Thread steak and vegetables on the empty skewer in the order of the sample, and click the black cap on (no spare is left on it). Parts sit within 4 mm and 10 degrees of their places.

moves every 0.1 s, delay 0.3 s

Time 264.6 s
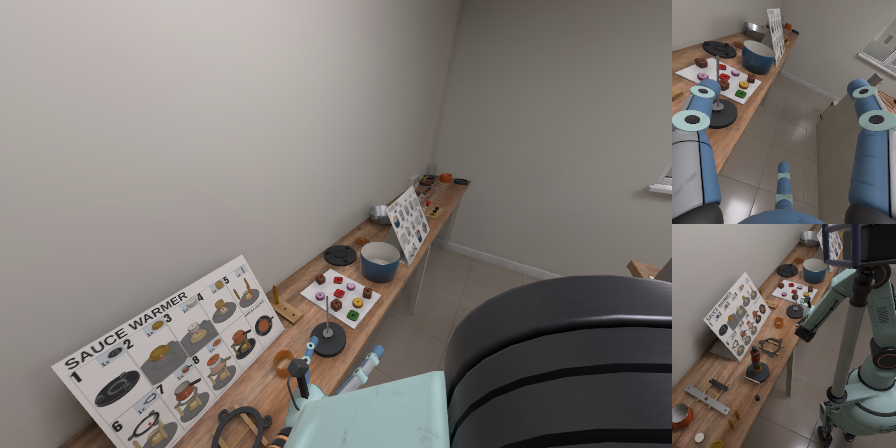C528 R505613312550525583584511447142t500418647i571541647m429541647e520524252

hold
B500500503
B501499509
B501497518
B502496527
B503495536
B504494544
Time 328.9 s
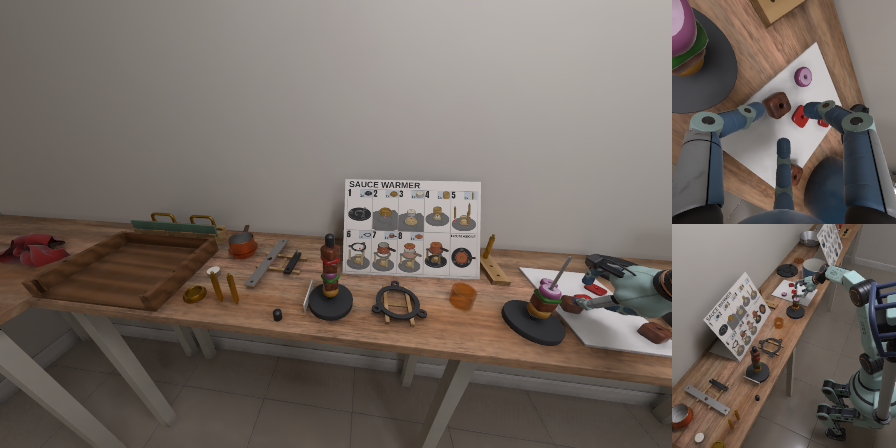C528 R649600345513577562593468520050t500467646i528517646m471516646e574526257

R503513510500500500500
R501513505
R500510502t500503499i496497499m505498499
R500508500t500502500i498498500m503499500
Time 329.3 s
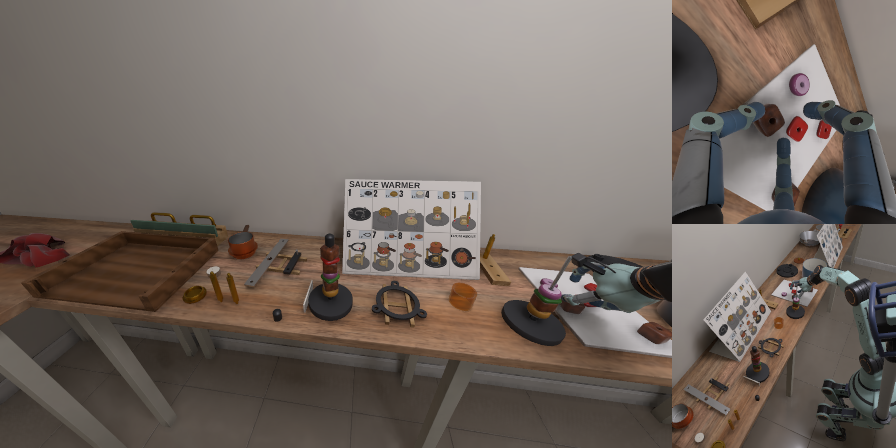C528 R651605352513577562593468520050t500467646i528517646m471516646e578530262

Rt500503499i497498499m504498499
R500501500t500499501i501501501m499500501
Rt500502499i497498499m503498499
Rt500503501i498499501m502499501
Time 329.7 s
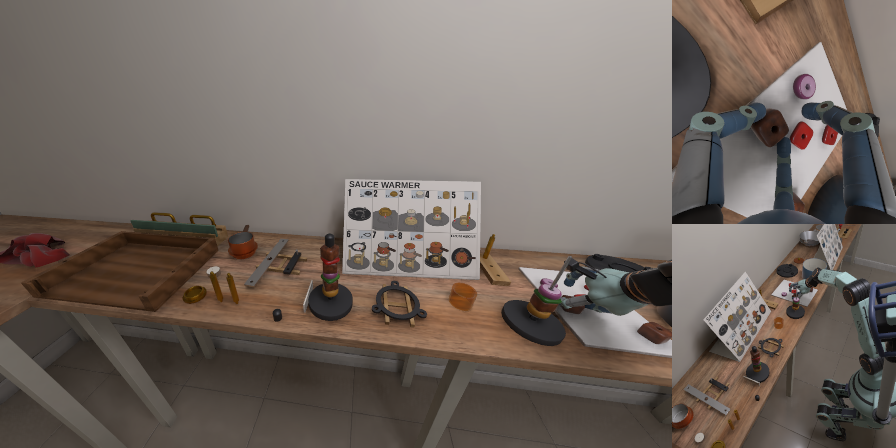C528 R651610354513578562593468520045t500469646i526515646m474515646e580531263

Rt500502500i498499500m503499500
Rt500502500i498499500m503498499
Rt500503499i496498499m505497498
hold
Rm503497499
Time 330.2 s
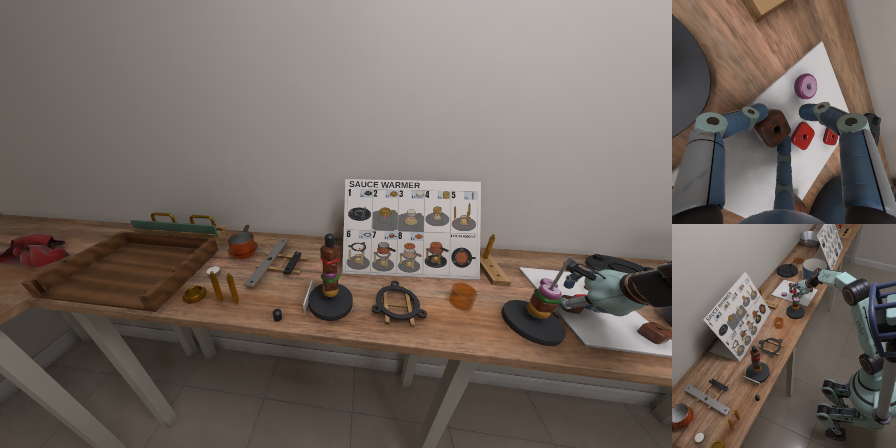C528 R651610354513577562593468520041t500471646i524514646m476515647e580531263

Rt500504499
hold
Rm502496499
hold
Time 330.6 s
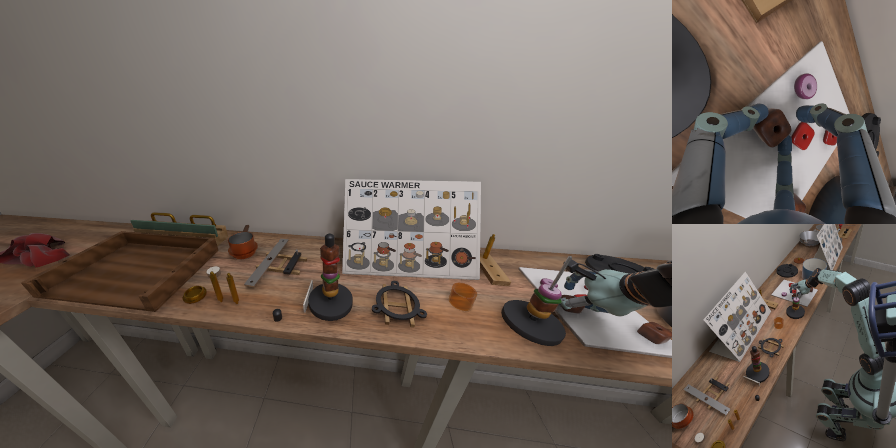C528 R651610354513577562593468520037t500471646i521512645m478514646e580531263

hold
R500495500
R500489500
R500481499
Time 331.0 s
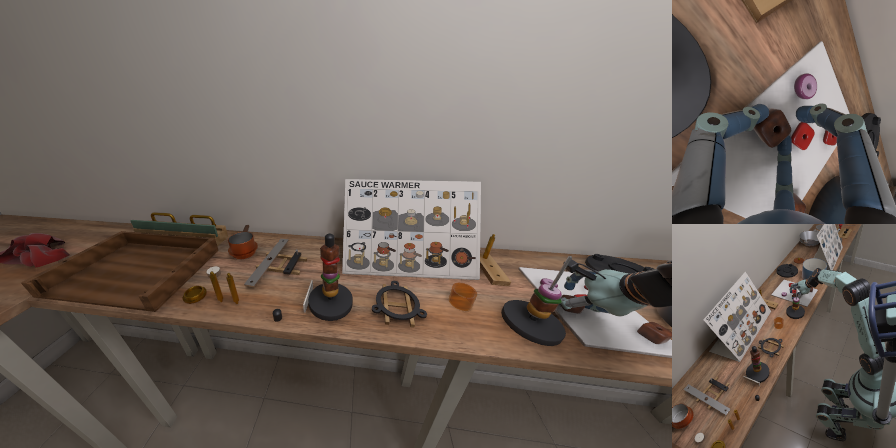C528 R651610354513577562593468520036t500472646i521512645m477514646e580531263

R500475499
R499467499
R498460499500499500500
R495455497500497500500
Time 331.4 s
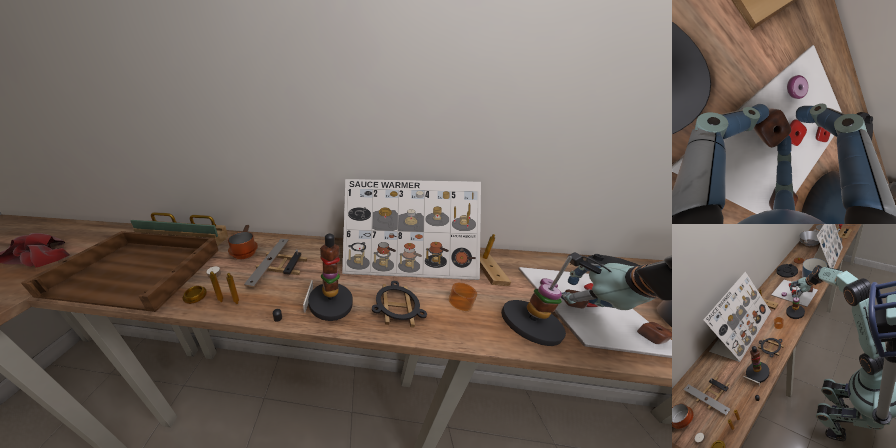C528 R651604354513577562593468520036t500472646i521512645m477514646e579530262

R493454495500496500500
R490453493500495500500
R485454491500494500500
R480457487500494500500
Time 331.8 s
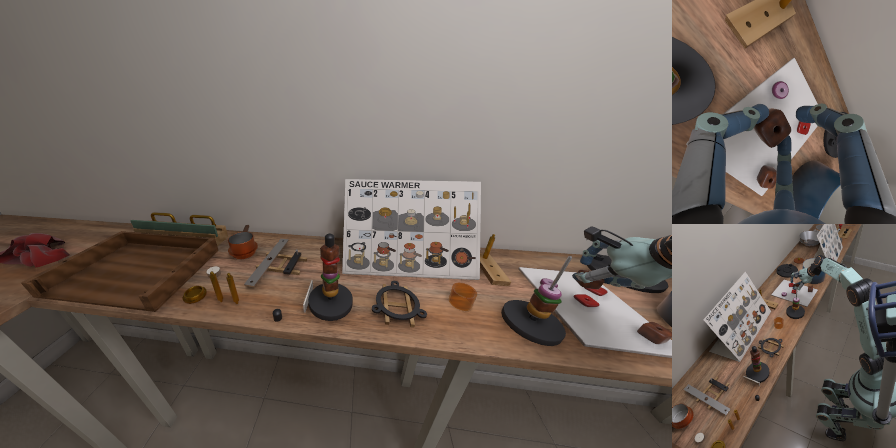C528 R650586353511577562592468523036t500472646i521512645m477514646e576528259

R476462484500494501500
R471469481500494501500
R468476480500494500500
R468484480500495500500
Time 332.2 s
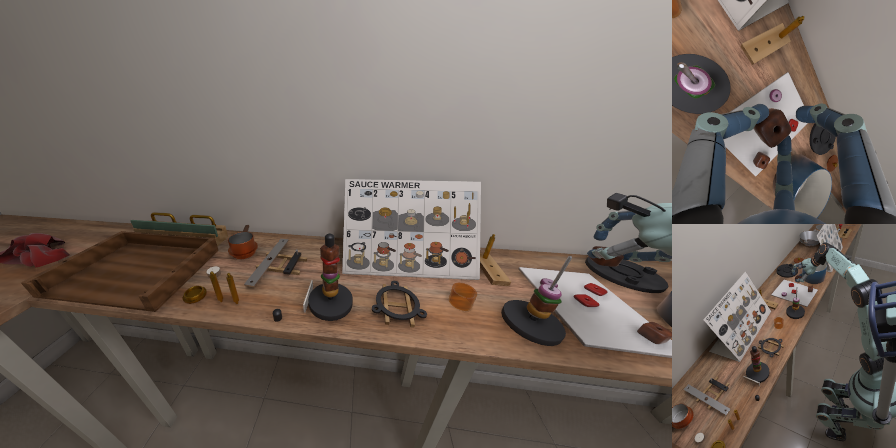C528 R642567348506577563590468530036t500472646i521512645m477514646e571524254

R471491481
R476496484499498501500
R480499487
R486500491
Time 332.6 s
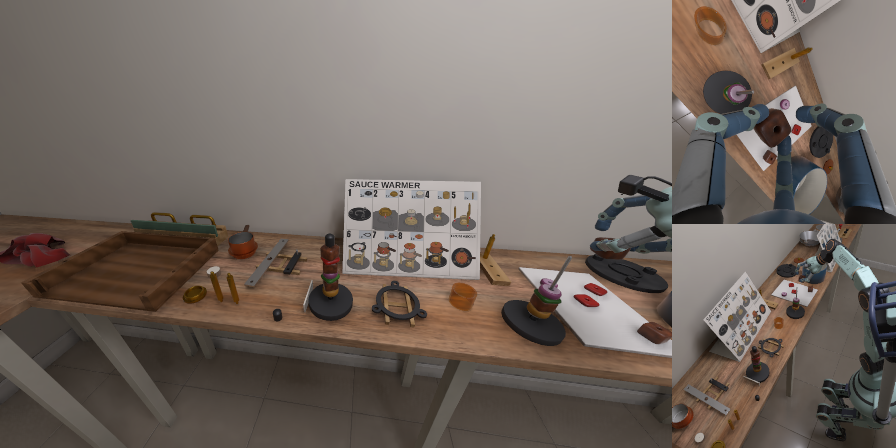C528 R629557339502577564587468537036t500472646i521512645m477514646e561520247

R490500494
hold
R499500500
hold
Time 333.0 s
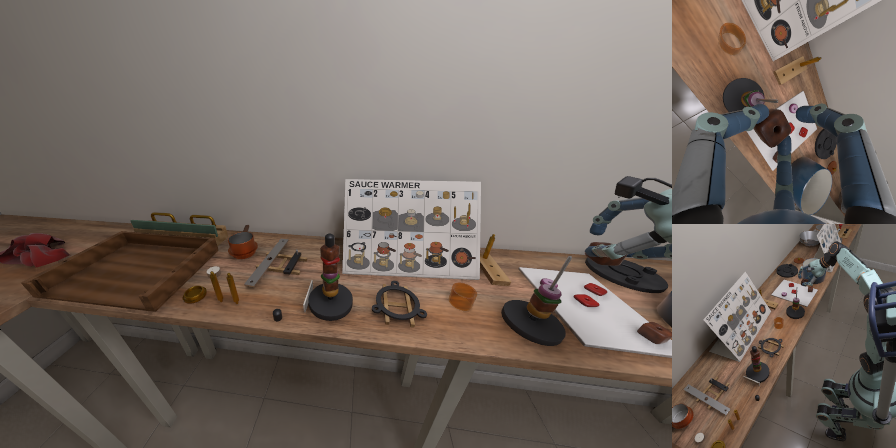C528 R621556334500577563587468538036t500472646i521512645m477514646e553518241

hold
R500500504
R500501509
R500503515
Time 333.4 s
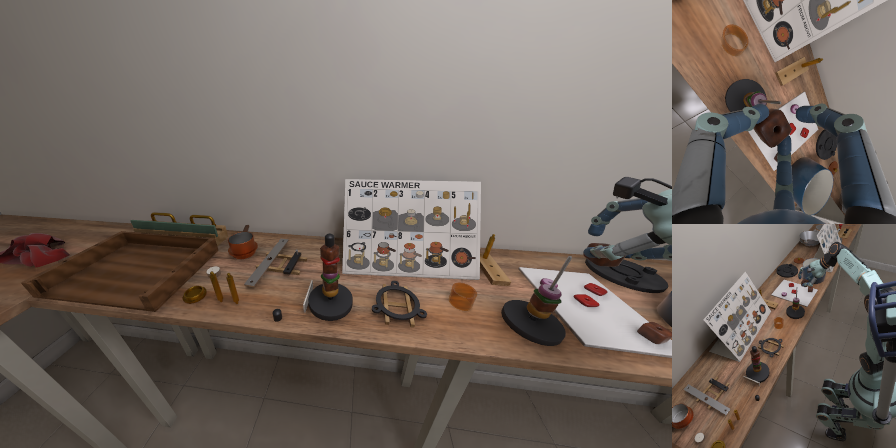C528 R620557334500578563587469538036t500472646i521512645m477514646e552518241

R500503518501500500500
R501504517
R500506514501500500500
R500508509
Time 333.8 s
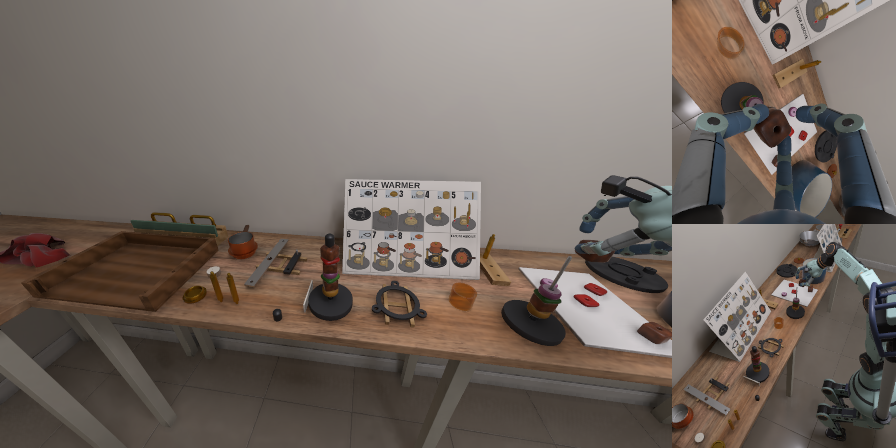C528 R620557339500578563587469538036t500472646i521512645m477514646e554518242

R500510505
R500511502
R500512500
R500514500
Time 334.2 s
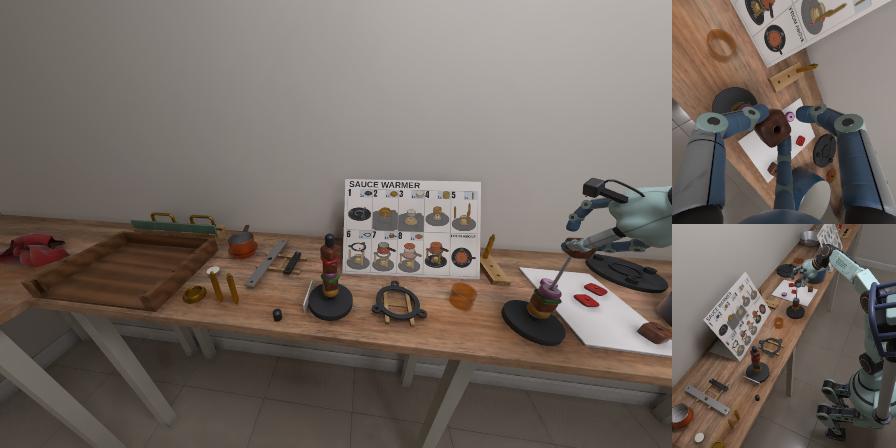C528 R620560344500577564587469538036t500472646i521512645m477514646e556519244

R500518500
R500523500
R500527500
R500526500
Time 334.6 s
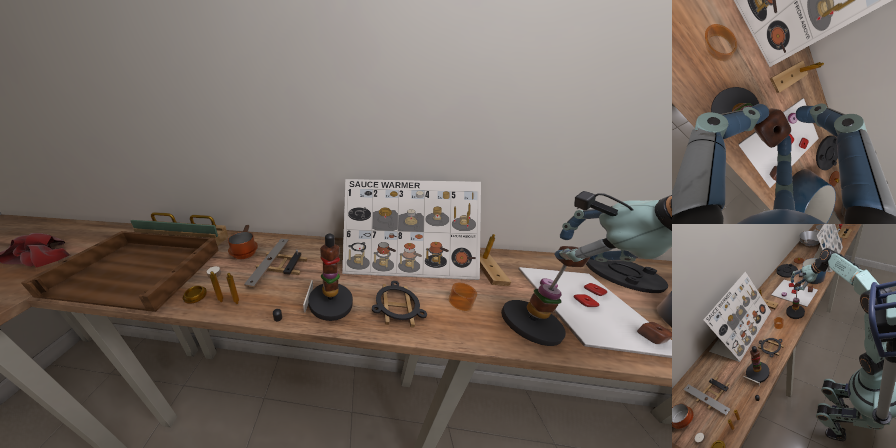C528 R620566344500577564587468538036t500472646i521512645m477514646e556519245

R500524500
R500520499
R500515499
R500511500
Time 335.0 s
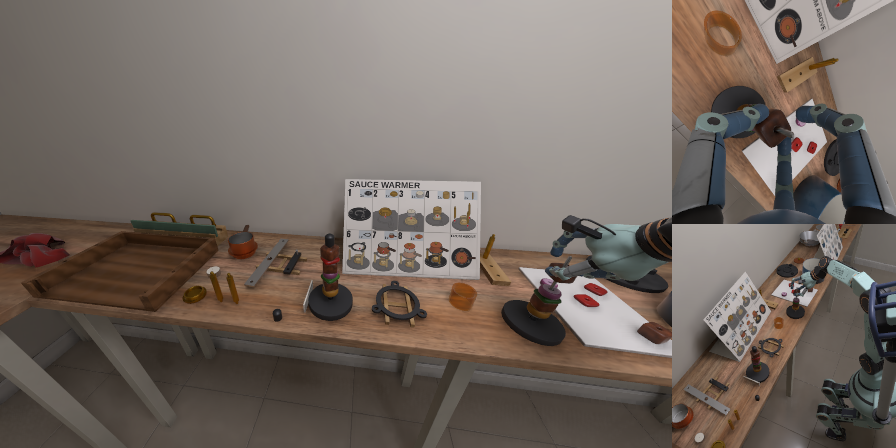C528 R620578344500577564587468538036t500472646i521512645m477514646e557519245

R500508500
hold
Rt500503499m501497500
Rt500501500m500499500
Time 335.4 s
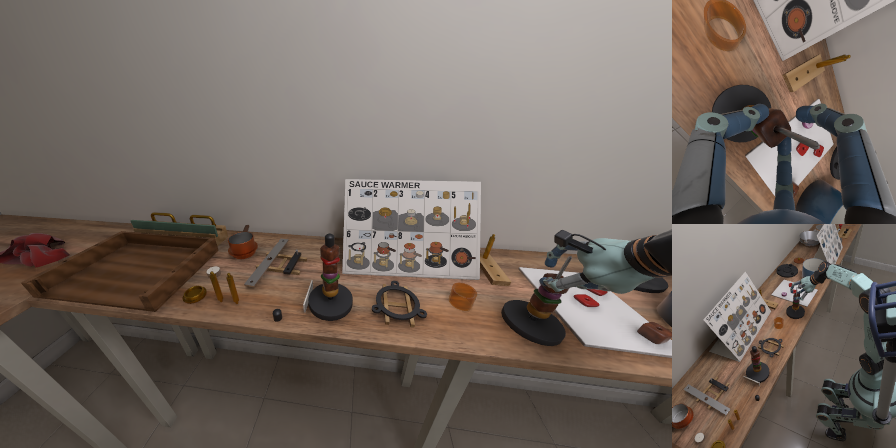C528 R620584344500577564587468538036t500472646i521512645m477514646e557519246

Rt500499500i501501500m499500500
Rt500498500i502501500m499501500
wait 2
Rt500498500i502501500m498501500
R500499500t500499500
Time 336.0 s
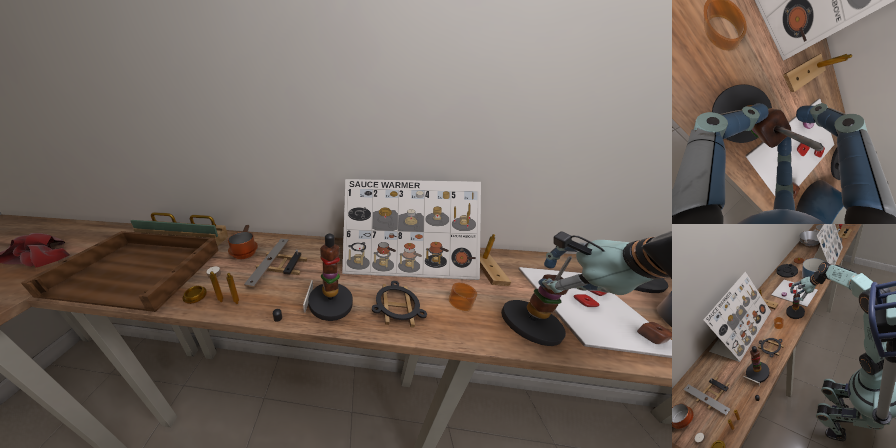C528 R620584344500577564587468538040t500470646i522513645m476515647e557519246

Ri503502500
Ri503502501m499500500
Rt500499500i503502501m499500500
Rm499500500
Rm499500500
Ri501501500m499500500
